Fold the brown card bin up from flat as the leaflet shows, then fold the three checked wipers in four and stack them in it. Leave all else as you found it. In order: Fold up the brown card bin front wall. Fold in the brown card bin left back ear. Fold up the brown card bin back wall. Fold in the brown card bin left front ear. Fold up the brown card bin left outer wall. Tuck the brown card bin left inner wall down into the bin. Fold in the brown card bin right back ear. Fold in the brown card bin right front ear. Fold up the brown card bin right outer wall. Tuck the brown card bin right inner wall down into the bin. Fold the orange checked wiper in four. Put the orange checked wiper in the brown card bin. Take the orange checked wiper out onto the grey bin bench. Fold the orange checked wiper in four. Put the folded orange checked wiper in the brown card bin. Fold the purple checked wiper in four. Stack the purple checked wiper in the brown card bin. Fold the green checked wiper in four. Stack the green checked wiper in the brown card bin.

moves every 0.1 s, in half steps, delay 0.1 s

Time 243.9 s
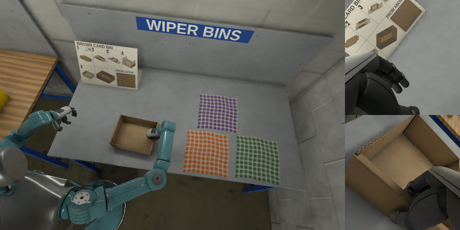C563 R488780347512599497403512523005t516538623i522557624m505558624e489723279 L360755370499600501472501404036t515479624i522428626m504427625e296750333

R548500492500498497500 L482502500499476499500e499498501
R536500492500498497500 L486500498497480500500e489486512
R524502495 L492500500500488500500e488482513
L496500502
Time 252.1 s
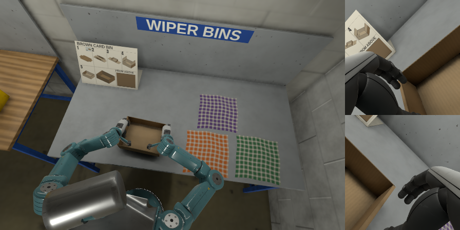C563 R510757343501600509513491599056t515512625i521582625m504582625e565732276 L450757351501600508487508401057t515489624i521418626m504417625e385749314

B500429499
B500430499
B500431499
B500433500
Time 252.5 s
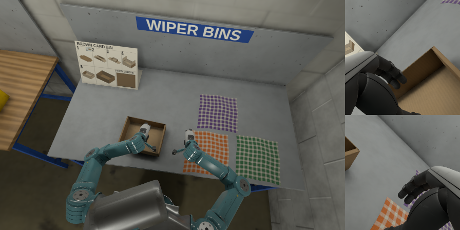C563 R541757336501600509513491599056t515512625i521582625m504582625e596732269 L482757344501600508487508401057t515489624i521418626m504417625e416749307

B500436500
B500439499
B500441499
B500445500
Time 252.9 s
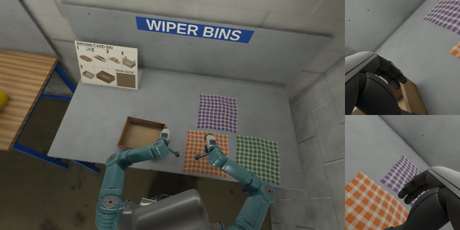C563 R568757330501600509514491599056t515512625i521582625m504582625e624732262 L509757338501600508487508401057t515489624i521418626m504417625e444749301

B500449500
B500454499
B500459499
B500464500
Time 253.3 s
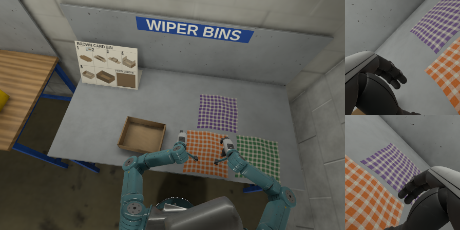C563 R589757325501600509514491599056t515512625i521582625m504582625e644732258 L530757333501600508487508401057t515489624i521418626m504417625e464749296

B500469500
B500475500
B500480500
B500486500
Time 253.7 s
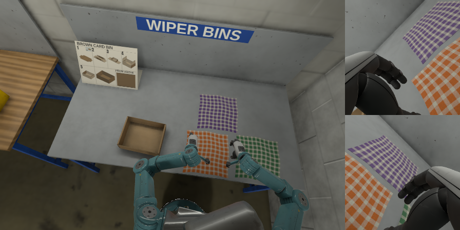C563 R601757322501600509514491599056t515512625i521582625m504582625e656732255 L542757331501600508487508401057t515489624i521418626m504417625e476749294

B500493500
hold
R497500500
hold
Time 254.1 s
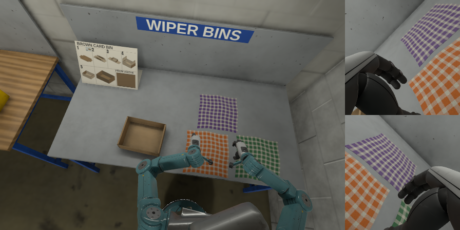C563 R602757322501600509514491599056t515512625i521582625m504582625e658732254 L543757330501600508487508401057t515489624i521418626m504417625e478749293

hold
R499518501 L499518501
R496538504497500500500 L494538503497500500500
R493556507494500500500 L492556503494500500500
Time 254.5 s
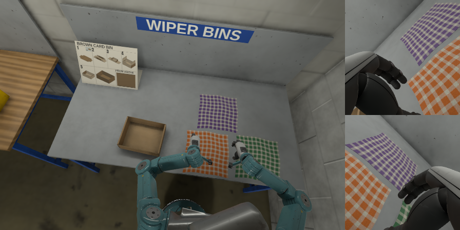C563 R602761322501600508514492599056t515512625i521582625m504582625e657734254 L543761331501600507487507401057t515489624i521418626m504417625e476751292

R492566509493500502500 L492566503493500502500
R493566507493498502500 L494568503493500502500
R495560506494498500500 L494562503494500500500
R499552504494500500500 L494550503494500500500
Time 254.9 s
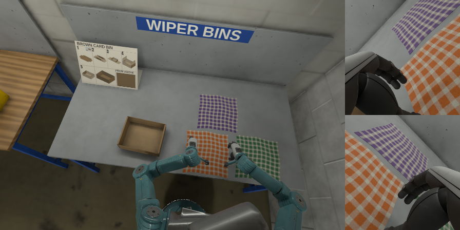C563 R601775324500600503513497599056t515512625i521582625m504582625e654739253 L541775331500600502487502401057t515489624i521417626m504417625e473755287

R499544501494500500500 L497542503496500499500
R499534501 L500534500
R500528500e500504497 L500528500
R500518500 L500520500
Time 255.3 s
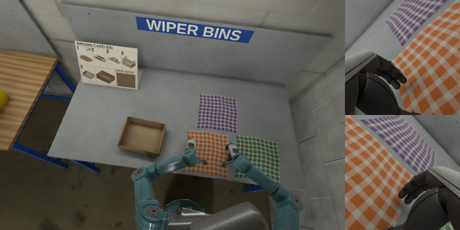C563 R600783324500600500513500599056t515512625i521582625m504582625e653742252 L541783331500600500487500401057t515489624i521417626m504417625e471757284

R501510501 L500512500
R500506500
hold
hold
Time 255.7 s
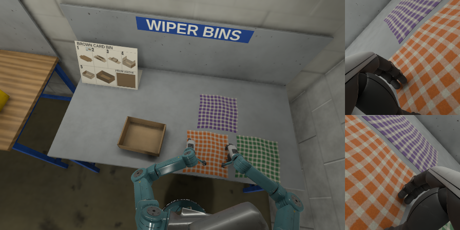C563 R600785324500600500513500599056t515512625i521582625m504582625e653742252 L541784331500600500487500401057t515489624i521417626m504417625e471758283

hold
hold
hold
R497498500
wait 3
R500502500
R500504500 L500504500
R500506500 L500506500
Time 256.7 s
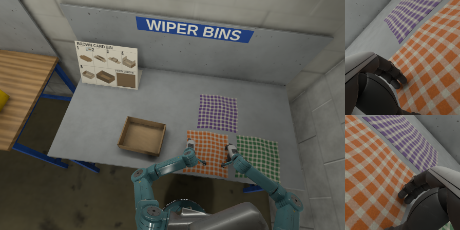C563 R600785324500600500513500599056t515512625i521582625m504582625e653742252 L541784331500600500487500401057t515489624i521417626m504417625e471758283

R500508500 L499506499
R500508500 L499506499
R500508500 L500508500
Rm500501500 L500510500
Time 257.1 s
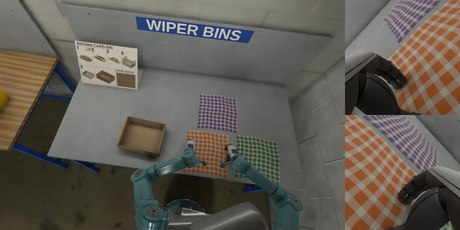C563 R600785324500600500513500599056t515511625i521582625m504582625e653742251 L541785331500600501487501401057t515489624i521417626m504417625e471758283

hold
Lm501500500
Rt501499499 L500508500499500501500
Lm501499500
hold
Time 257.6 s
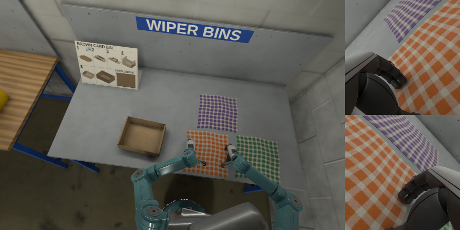C563 R600785324500600500513500599056t515511624i521582625m504582625e653743252 L541786331500600501487501401057t515490624i521418626m505417625e471758283

Rt501500500m499502501
R501508499t500503500i500498500m500500501 Lt501497500i500501500m500501500
Rt500508500i499495500m500498500 Lt501491500i500505500m500503500
Rt501513500i499492500m500496500 Lt501484499i500509499m500505500
Lt501483498i500511499m500505499
Rt501514499i500492499m500494500 Lt501481497i500513498m500507499
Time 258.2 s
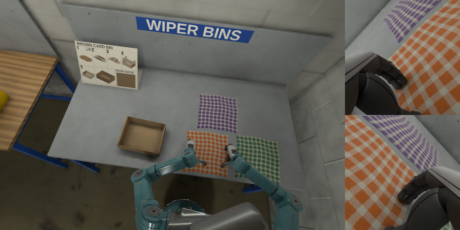C563 R600785324500600501513499599046t515517624i521577625m504580625e653743251 L541786331500600500487500401044t515481624i521423625m505421625e471758283

Rt500509499m500495500 L500506500t501490498i500508499m500506499
Rt500505500 Lt500497499i500504499m500504500
R501506499t500501500i500498500m500497500 L499506499t500506502i500498501m499500501
Rt500498501 Lt499513502i500493501m499497501
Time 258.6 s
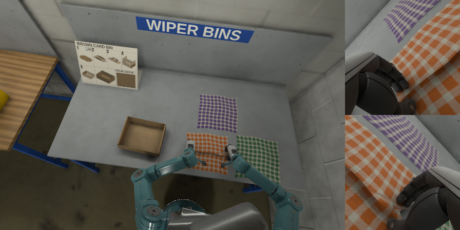C563 R600786324500600501513499599031t516527623i521571624m504574624e653743251 L541786331500600501487501401024t516469622i521432624m505427624e471758283

Lt499513502i500492501m500496501
R500508500m500499501 Lt499513501i500492501m500496501
Rt499497501m500499501 Lt499511501i500494501m500497501
Lt500510501i500496501
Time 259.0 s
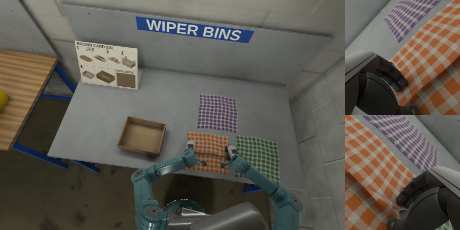C563 R600786324500600501513499599030t516527624i521570625m504573625e653743251 L541786331500600501487501401041t515480624i521424625m504424625e471758283

Ri500500501 L500508500t500507501m500498501
Rt500497500 Lt500498500i500501500m500500501
Rt500495500i500502500m500501500 L500508500t501488499i500506499m500503500
Rt500493500i500504500m500502500 Lt501479497i500512498m500506499
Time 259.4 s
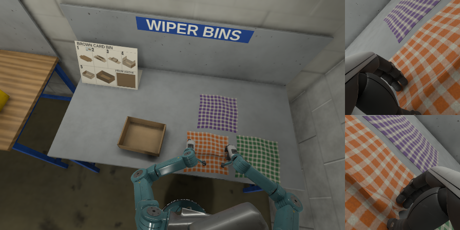C563 R600785324500600501513499599030t515526624i521570625m504572625e653743251 L541785331500600501487501401047t515485624i521423626m504423625e471758283

Rt500494501m500503500 Lt502474494i500515497m500508498
R501508499t500494501i500504501 L499506499t501483496m500507499
Rt500494501 Lt500495499i500505500
Ri501503500m500502501 L500504500t499504502i500500501
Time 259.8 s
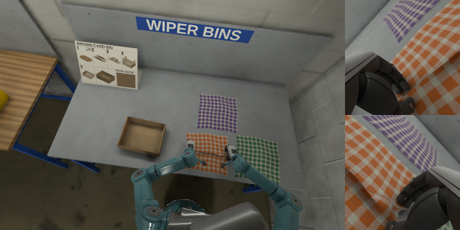C563 R600785324500600501513499599037t515522624i521574625m504574625e653743252 L541786331500600500487500401011t517461620i521437623m504431623e471758283

Rt500495501 L500506500t499506503i500497502m500501501
Rt500496501m500500501 Lt499506502
L500508500t500505502
R501508499t500502500i500499500m500499500 Lt500504501i500497501m500500501
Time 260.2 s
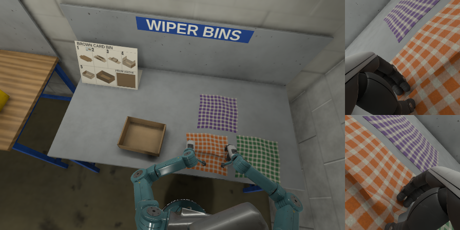C563 R600785324500600501513499599042t515518625i522576625m504574626e653742252 L541786332500600501487501401017t516467623i521437624m504433624e471758283

Rt501511498i499493499m500497499 L501508499t500507501i500494501m500498501
Rt501518496i499489498m500494498 Lt500510501i500491501m500495501
Rt501519496i499489498 Lt500511501i500491501
Rt501511498m500496499 L500506500t500510501i501491501m500494501
R503506500t500501500i500498500 Lt500509501i501492501m500495501
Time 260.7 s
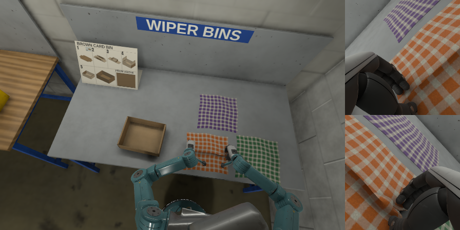C563 R600786324500600500513500599017t516535621i521566624m504569623e653743251 L541786331500600501487501401028t515474623i521432624m504430624e471758283

R501506499t499496502i500500501m500499501 Lt500507501i501493501
R501508499t499494502i500502501 Lt500505501
Rt499494502 Lt500504501i500496501
Ri500502501 Lt500497500i500500501
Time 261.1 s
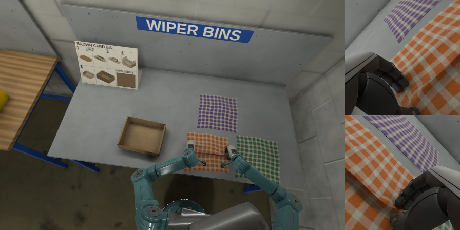C563 R600786324500600501513499599017t516534622i521565624m504567624e653743251 L541785331500600501487501401040t515481624i521426625m504426625e471758283

Rm500500501 Lt501491499i500504500m500502500
Rt500495501i500502501 Lt501486498i500508499m500504499
Lt501480495i499513497m500507498
Rt500494502i500503501m500502501 Lt501482495i499513497m500507498
Rt500492502i500505501m500503501 Lt501491497i499507498m500505499
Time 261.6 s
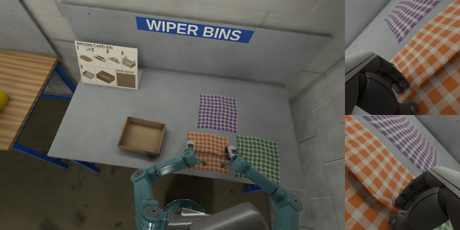C563 R600786324500600501513499599020t516531623i521566625m504567624e653743251 L541786331500600501487501401017t516465621i521435624m504431624e471758283

R501508499 Lt500501501i500501500
Rt500491501i500504500m500503500 L500506500t499506503i500497501m500501501
Rt500491501i501503501m500503501 Lt499508504i500496502m500500502
Ri501503500 Lt499508503
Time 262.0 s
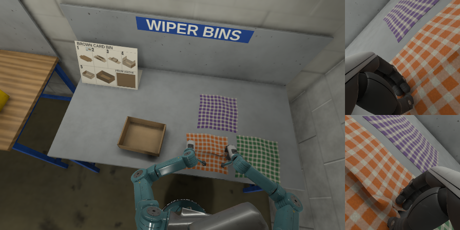C563 R600785324500600501513499599028t515527624i521570625m504570625e653743251 L541786331500600501487501401009t516461621i521439623m504435623e471758283

Rt499493501 L499508499
R501508499t500501500i500499500m500499500
Rt500507499i499494499m500498499 Lt499508502i501497501m500498501
Rt501514497i499490498m500496499 L499508499t499511502i501495501m500497501
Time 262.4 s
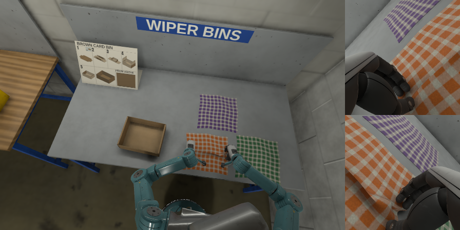C563 R600785324500600500513500599032t515524624i521571625m504570625e653743252 L541786332500600501487501401012t516463622i520437624m504435624e471758283

Rt501518495i499489497m500495498 Lt499512502m500496501
Rt501512497i500493498m500496499 L500508500t499512503i500494501
Rt500503500i500497500m500499500 Lt500513503i500494501m499496501
R501506499t499496502i500501501m500501501 Lt500513503m499496501
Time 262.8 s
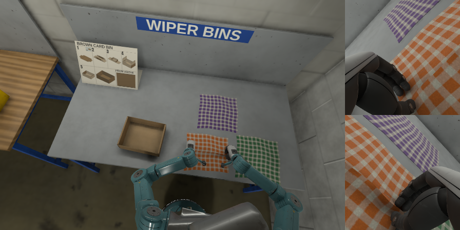C563 R600786324500600500513500599008t516540620i521561623m504564623e653743251 L541786332500600501487501401020t515468623i521434625m504433625e471758283

Rt499494502i500502501 L500508497t500512502i500496501m499497501
R500508500t499495502i500502501m500501501 Lt500512502i500499501
Rt500495501i500502501 L499508499i500501500m501500500
Rt500495501i500503501m500501501 L499508499t501501500i500502499
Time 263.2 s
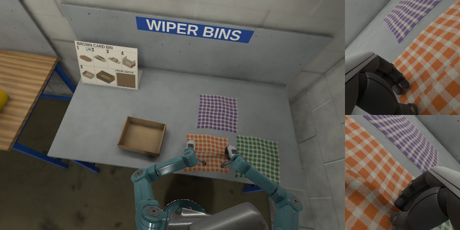C563 R600786324500600501513499599012t516536622i521561624m504565624e653743251 L541785332500600500487500401030t515475624i521429626m503430626e471758283

Rt500494502i500503501m500501501 Lt501491498i500506498m501503499
Rt499493502i500505501 Lt501484497i500509498m500505499
Rt499493502m500502501 L500506500t502479494i499512497m500507498
Rt500496501i500503501 Lt503474491i499515495m500509497
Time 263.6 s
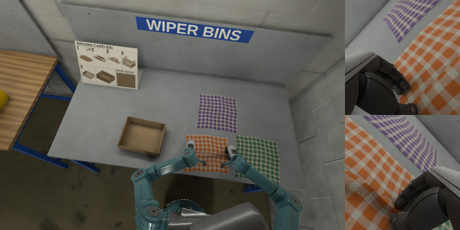C563 R600786324500600501513499599015t516534623i521563624m504565624e653743251 L541785331500600500487500401018t515468623i521437624m504433625e471758283

Rt500501500i500499500m500500501 Lt503479492i499513496m500509497
R503508497t501507499i500495499m500498500 L500504500t501490496i500506498
Rt501510497i500493498m500497499 L500504500t499518506i501492503m500496503
Rt501516495i500489497m500495499 L501504501t499515506
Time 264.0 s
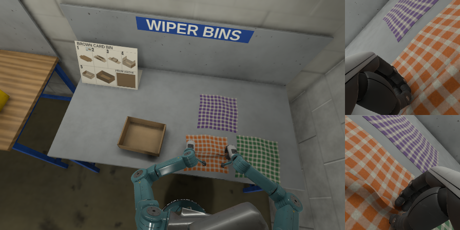C563 R600786324500600501513499599012t516536623i521562624m504564624e653743251 L541786331500600500487500401000t516453619i520444622m504442622e471758282

Rt501515494i500489496m500495498 Lt499514505i501493503m500496503
Rt502520491i500486495m500493498 L500508500t499505502i500498502m500500502
Ri499486495 Lt500499500i500499501m500499501
R500508500t502517493i499488496 L499508499t501492498i500503499m500501500
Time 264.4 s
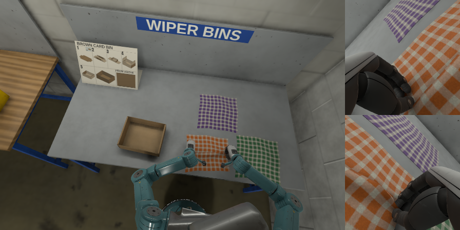C563 R600786324500600501513499599001t517543621i521557623m504560623e653743251 L541786332500600501487501401006t515462623i521441624m505441624e471758283

Rt501516493i499489496 Lt501489497i500505498m500502499
Rt502518492i500487495m500494498 Lt502484494i499509497m500504498
R501508499 L500506500t501487494i499508497m500504498
Rt502522489i499484493m500492497 Lt502481491i499513495m500506498
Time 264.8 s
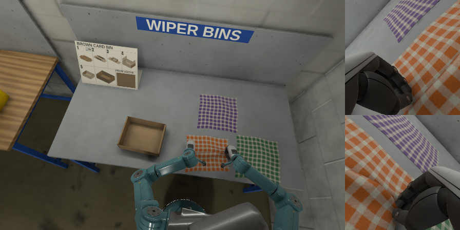C563 R600786324500600501513499599000t517543621i521557623m504559623e653743251 L541786331500600501487501401000t516453621i521444623m505443623e471758282

R500500500500500500500t502523488i499483493m501492497 L500500500500500500500t499510504i501496502m500497503
Li501498502m500499503
R501502501t503524488m501492497 Lt500510504i500499502
Ri497483493m500491497 Lt500504502i500500501m500498501
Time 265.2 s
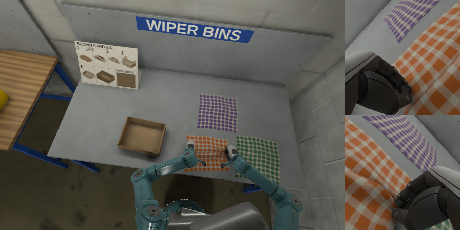C563 R600786324500600501513499599000t518543621i523556624m505559624e653743251 L541786331500600501487501401001t515459623i521443624m505444624e471758282

Lt502489497i499505498m500502499
Lt503477490i499513494m500507497
Rt502523489 Lt503476489i499514494m500508497
Rt502522490i498484493 Lt502485493i500510496m500505498
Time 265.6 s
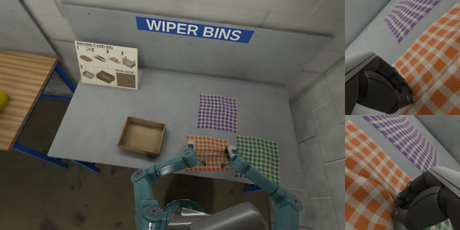C563 R600786324500600501513499599000t517543622i522556624m504558624e653743251 L541786331500600501487501401000t515453622i521445624m504447624e471758282

Rt501520491i498486494m500493497 Lt501510503i501499502m500497502
Rt501517493i498487495m500494498 Li501498502
Rt501516494i498488496 Li500498502
Rt501514495i499489496m501495498 L501504501t500504501i500497501
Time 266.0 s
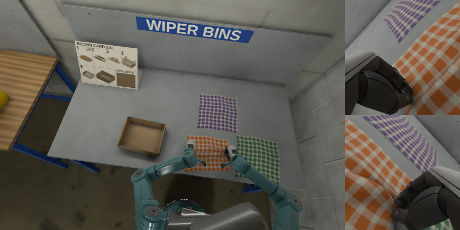C563 R600785324500600501513499599000t516543622i521556625m504558625e653743251 L541786331500600501487501401000t515460624i521446625m504446625e471758282

Rt501513495 Lm500498500
Rt500511496i499490497 L500498500t500503500
Rt500510496i499492497m500496498 L500492500t500505500i500495501m500496500
Rt500509497 L500484503t500505501i500494501
